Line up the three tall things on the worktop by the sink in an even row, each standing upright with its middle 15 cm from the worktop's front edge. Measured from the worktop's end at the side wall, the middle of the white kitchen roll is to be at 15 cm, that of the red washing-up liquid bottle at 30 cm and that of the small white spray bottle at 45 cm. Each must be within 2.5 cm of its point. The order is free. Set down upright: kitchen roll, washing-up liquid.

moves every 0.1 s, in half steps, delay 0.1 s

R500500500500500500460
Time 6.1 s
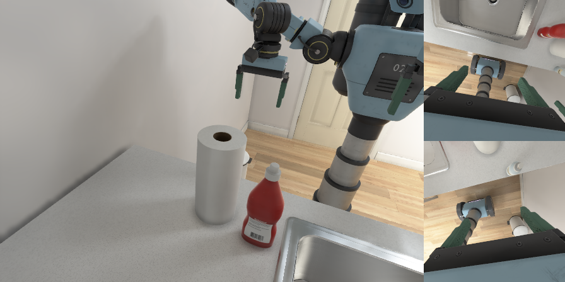C532 R539565415500600501409500540110e527497488 L610544355500600499408501539110e683502352

R495498493498502501460
R486496482496504501460
R470492460493510503466
R452488437489516504500
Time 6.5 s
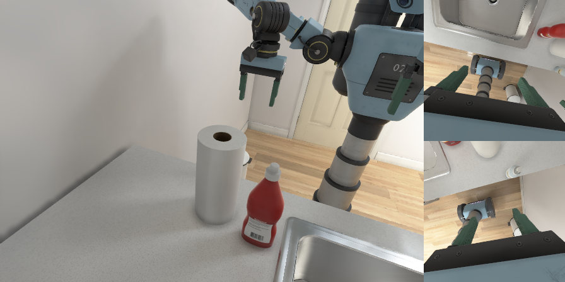C532 R537564412499600499409500542070e527496487 L610544355500600499408501539110e683502352

R439486421487520505500
R432484413486522508500
R431482409488520509500
R431482409490516506500
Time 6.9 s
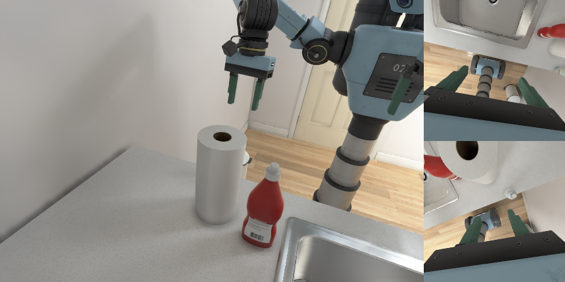C532 R524561396494599490417500555058e528492476 L610544355500600499408501539110e683502352

R432484413491514505500
R433484416491512505500
R448488432493508505500
R466492455497506503500
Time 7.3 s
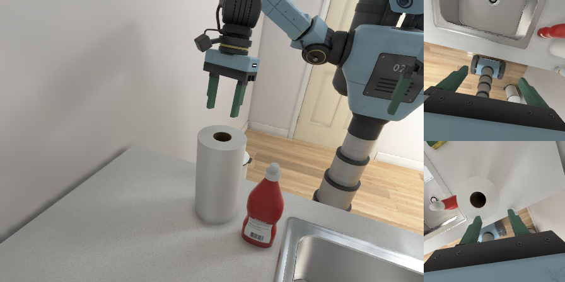C532 R509558378489598486422500563058e529490460 L610544355500600499408501539110e683502352

R481494477
hold
R497500499498500501500
R500500500
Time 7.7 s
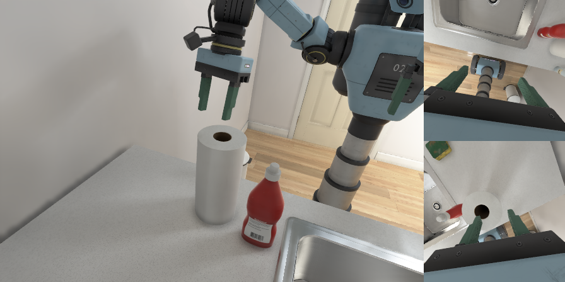C532 R506557373488598485424500565058e530490453 L610544355500600499408501539110e683502352

hold
R500504500
R498510501
R498520501
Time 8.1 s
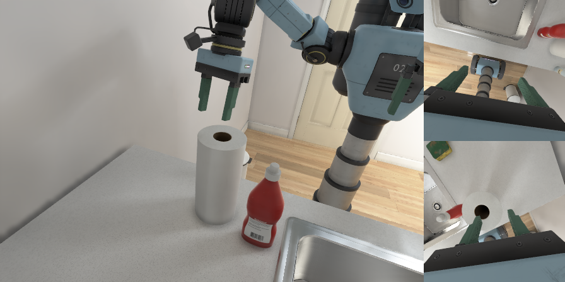C532 R506557373488598485424500565058e530490454 L610544355500600499408501539110e683502352

R497532499
R496542495
R493550494
R493548494
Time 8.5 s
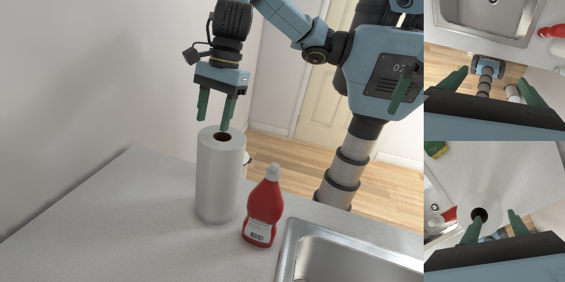C532 R505565373487598485424500565058e529493452 L610544355500600499408501539110e683502352

R496542495
R496528495
R499518496
R499510498
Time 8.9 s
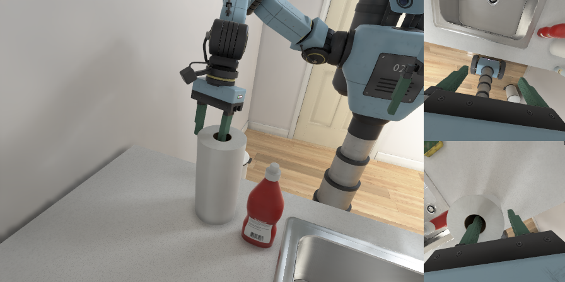C532 R504572372488598485424500565058e528496450 L610544355500600499408501539110e683502352

hold
hold
R500498500500500500471
hold
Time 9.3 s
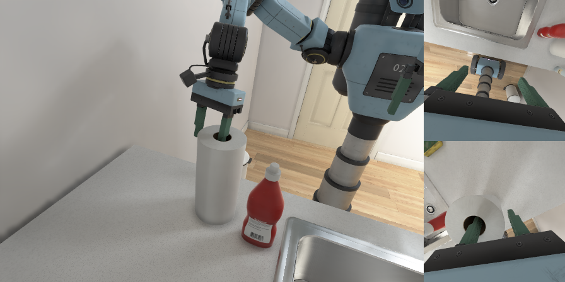C532 R504573372487598485424500565058e528497450 L610544355500600499408501539110e683502352

hold
R500500500
hold
hold
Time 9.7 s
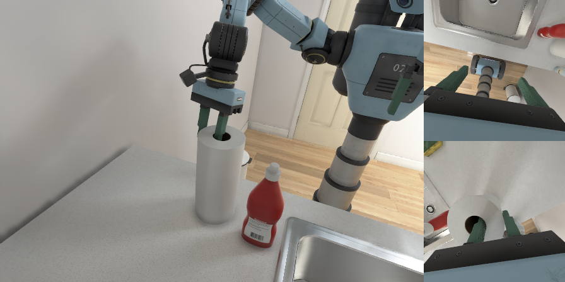C532 R504573372487598485424500565037e528496449 L610544355500600499408501539110e683502352

hold
R500500500500500500490
hold
hold
hold
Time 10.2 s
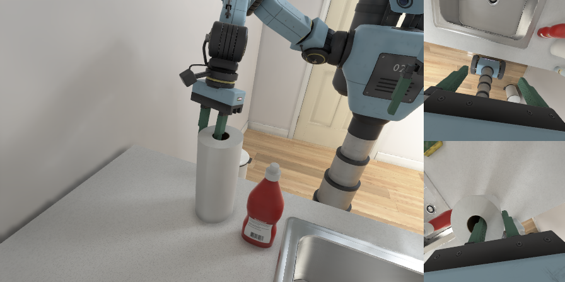C532 R504573372488598485424500565034e528497449 L610544355500600499408501539110e683502352

R498496501500500500506
R494488502
R493478503498500501506
R493472503
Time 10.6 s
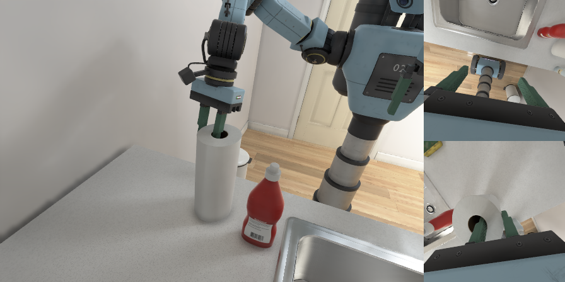C532 R503572372488598485424500565033e528496450 L610544355500600499408501539110e683502352

R493474503
R494480502
hold
hold
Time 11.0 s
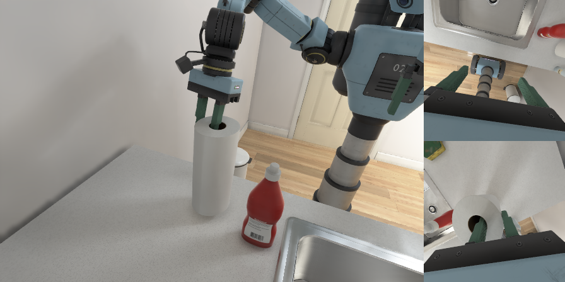C532 R502567373487598485424500564033e528495451 L610544355500600499408501539110e683502352

hold
R489498504500504500500
R473498513500510500500
R448500526500518500500
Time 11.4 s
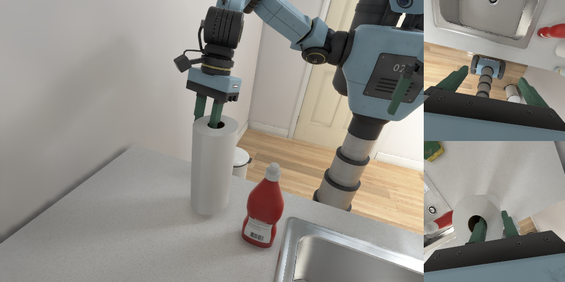C532 R500567373487598485425500566033e528495452 L610544355500600499408501539110e683502352

R426502537500524500500
R410502545500528500500
R403500548500532500500
R401500553500534500500
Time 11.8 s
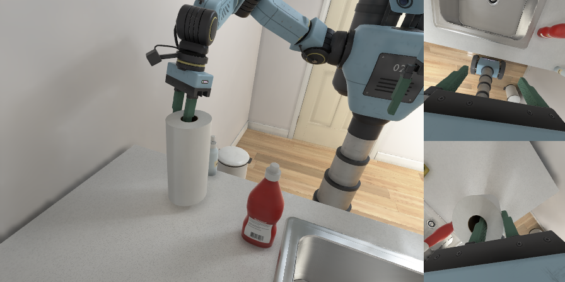C532 R484567382485598488438500579033e526498454 L610544355500600499408501539110e683502352

R402502557500536500500
R405502558500536500500
R412504555500534500500
R429510544498526501500
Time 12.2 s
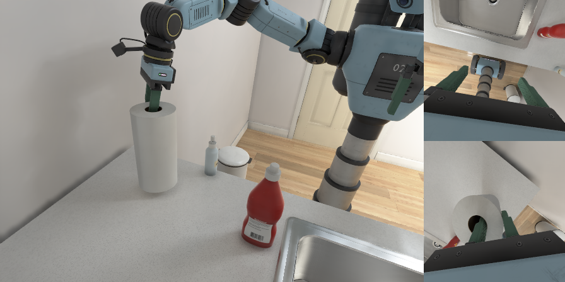C532 R464568394483598492461500592033e523504454 L610544355500600499408501539110e683502352

R448516531499518503500
R469520519501510502500
R486522508500504500500
R494518502
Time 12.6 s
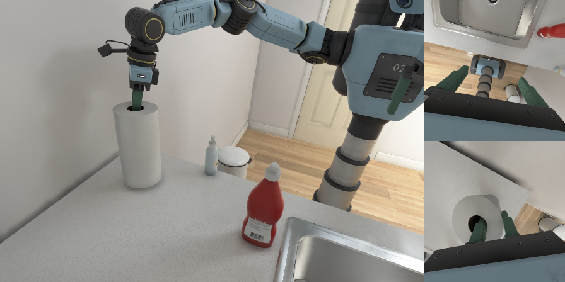C532 R454572401481598495472500596033e522510452 L610544355500600499408501539110e683502352

R496512501
hold
hold
hold
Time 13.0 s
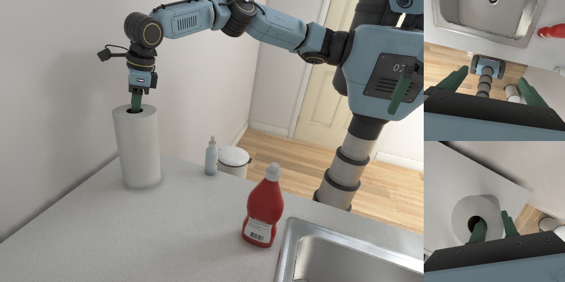C532 R453574401481598494472500596032e521512451 L610544355500600499408501539110e683502352

R500502500500500500524
hold
hold
hold
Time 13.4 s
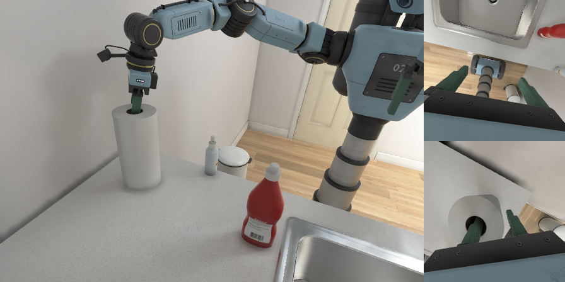C532 R453574401482598495472500596056e521512451 L610544355500600499408501539110e683502352

hold
hold
R503492501
R504482500
R508466503
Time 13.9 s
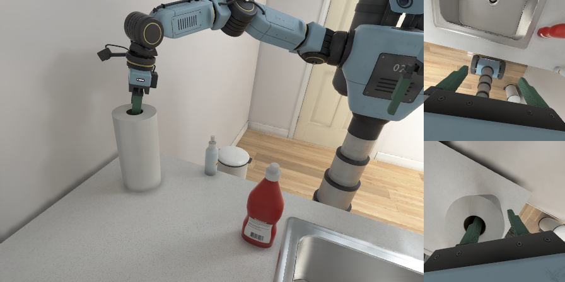C532 R454573401482598494472500596056e521511451 L610544355500600499408501539110e683502352

R513454506499498503500
R524448508498492507500
R536446510496484512503e507448568
R546448512493476516500e510452586
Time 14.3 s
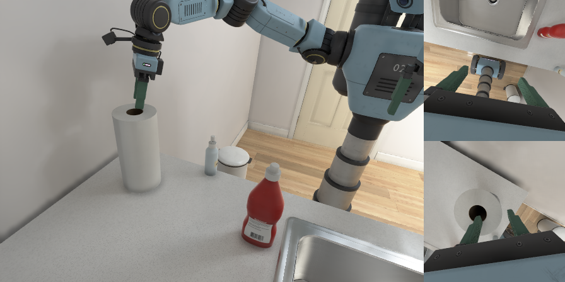C532 R458563402478597493468500595057e522505457 L610544355500600499408501539110e683502352

R553454514492472518500
R558464516490470519500
R560472516489470517503
R561494515489468515500
